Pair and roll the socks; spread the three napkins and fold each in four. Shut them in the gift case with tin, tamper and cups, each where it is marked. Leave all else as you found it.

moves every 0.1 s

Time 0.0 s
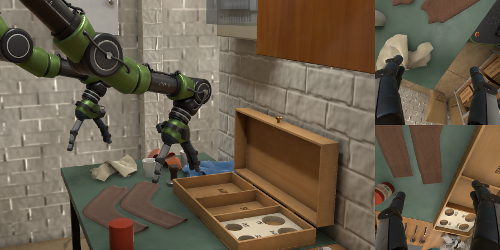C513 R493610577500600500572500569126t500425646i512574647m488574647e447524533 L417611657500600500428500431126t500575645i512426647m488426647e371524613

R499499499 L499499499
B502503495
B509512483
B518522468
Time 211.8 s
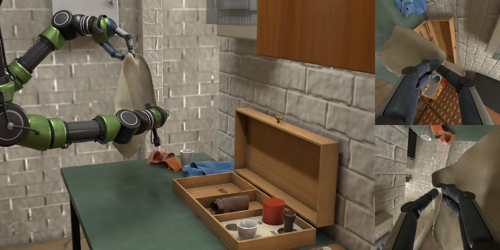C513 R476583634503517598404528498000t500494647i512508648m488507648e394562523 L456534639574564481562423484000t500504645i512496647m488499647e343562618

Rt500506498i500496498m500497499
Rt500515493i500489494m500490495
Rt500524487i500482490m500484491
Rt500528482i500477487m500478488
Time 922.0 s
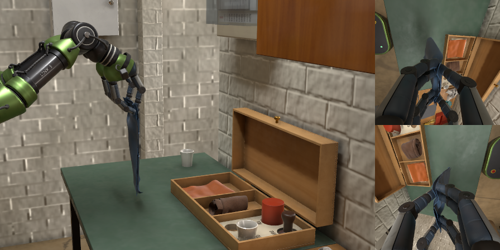C513 R464565586528595514411531466000t500492646i512506647m488507648e378558519 L455565608530595508589469533000t500507646i512495647m488495647e347558601

L501502502 B530500500
B539500500
B545500501
B548500501
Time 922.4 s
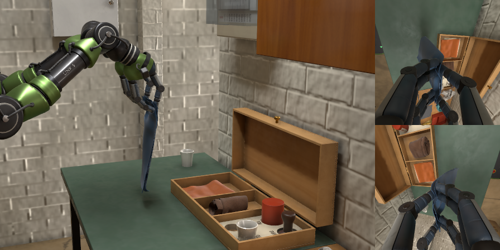C513 R479566592527595514411531466000t500492646i512506647m488507648e394558525 L471565614530595508589469533000t500507646i512495647m488495647e362558607

R499500500 B548500500
B545500500
B539500500
B531500500
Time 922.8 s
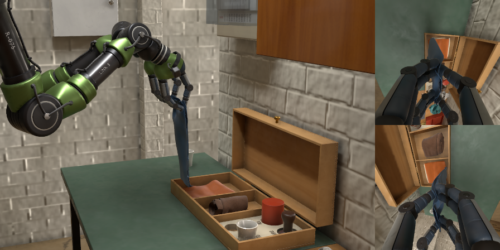C513 R498566600527595514411530466000t500492646i512506647m488507648e412558532 L490566621530595508589469534000t500507646i512495647m488495647e380558614

B521500500
B510500500
hold
hold
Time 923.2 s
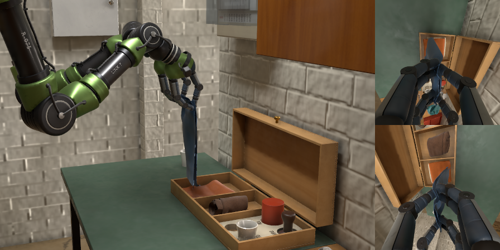C513 R503566602527595514411530466000t500492646i512506647m488507648e417558533 L495566623530595508589469534000t500507646i512495647m488495647e385558616

hold
hold
hold
hold
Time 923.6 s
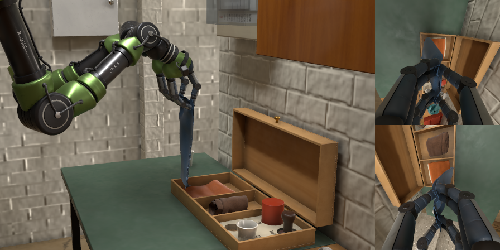C513 R503566601527595514411531466000t500492646i512506647m488507648e417558534 L494565623530595508589469534000t500507646i512495647m488495647e386558616

hold
hold
hold
hold
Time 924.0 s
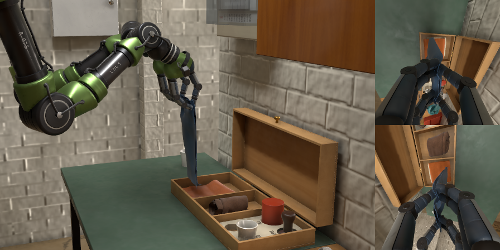C513 R503566601527595514411531466000t500492646i512506647m488507648e417558534 L495565623530595508589469534000t500507646i512495647m488495647e386558616

hold
hold
L500500500500500500500
hold
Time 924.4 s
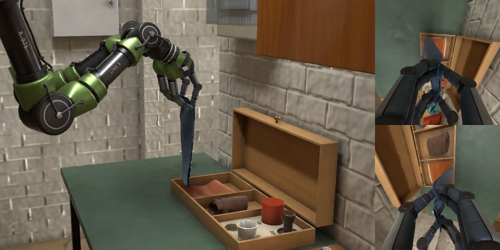C513 R503566601527595514411531466000t500492646i512506647m488507648e417558534 L495566623530595508589469533000t500507646i512495647m488495647e386558616

hold
R498499499
L498499500
hold
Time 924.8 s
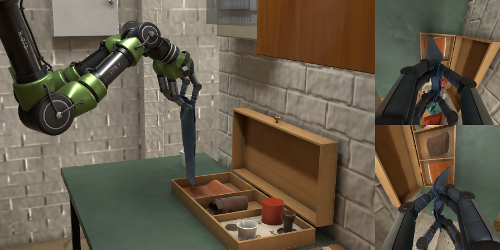C513 R503566601527595514411531466000t500492646i512506647m488507648e417558534 L495566623530595508589469533000t500507646i512495647m488495647e386558616

hold
hold
R500502497 L498503498
R501505494 L497506496
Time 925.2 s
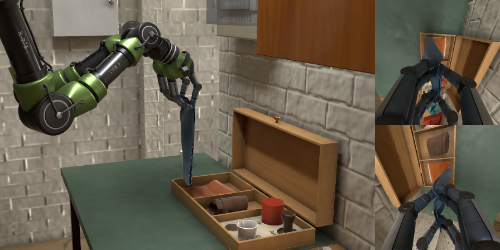C513 R503566601527595514411531466000t500492646i512506647m488507648e417558533 L495566623530595508589469533000t500507646i512495647m488495647e386558616

R503511491 L497512494
R505516490 L498517493
R506520491 L500520495500499500500
R508521494 L502521498
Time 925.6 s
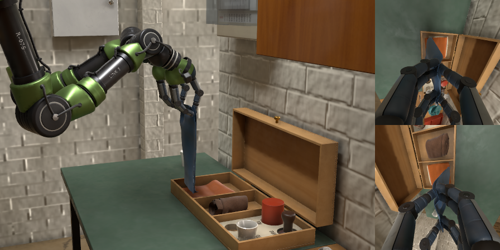C513 R504571599527595514411531466000t500492646i512506647m488507648e416559531 L494571620530595508589469534000t500507646i512495647m488495647e383559616

R511518498 L507519503
R515515502 L512516507500500500500
R518511504 L516512510
R519508505 L518509511
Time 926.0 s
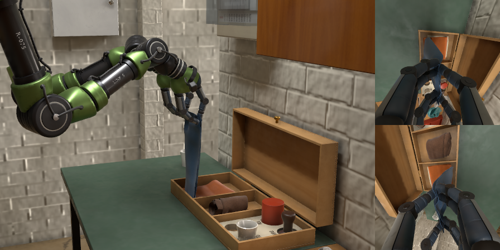C513 R509577600527595514411530466000t500492646i512506647m488507648e417559532 L498577621530595508589469534000t500507646i512495647m488495647e385559616

R520506505 L520506511
R520505505 L520505512
R520504506 L520504512
R520505506 L520505511
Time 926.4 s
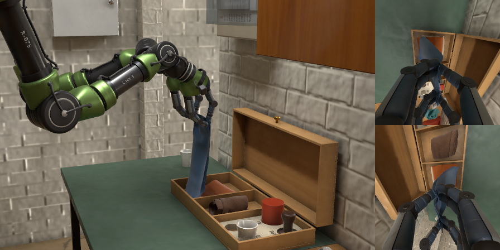C513 R515579602527595515411530466000t500492646i512506647m488507648e421557535 L506579624530595507589470534000t500507646i512495647m488495647e390557616

R519506506 L520506511
R519508505 L519509511
R518510505 L518510511
R518512505 L517512511
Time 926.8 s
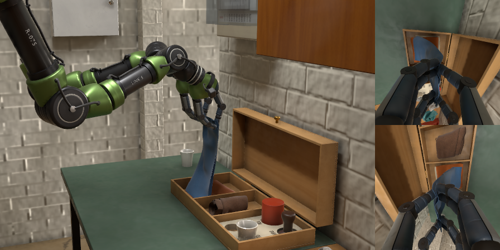C513 R522582605527595514411530466000t500492646i512506647m488507648e426555538 L513582627530595507589470534000t500507646i512495647m488495647e396555617

R518513505500500499500 L517513510501500499500
R517514505500500498500 L516515510
R517515504 L515516509501499498500
R516516504500501498500 L514517509
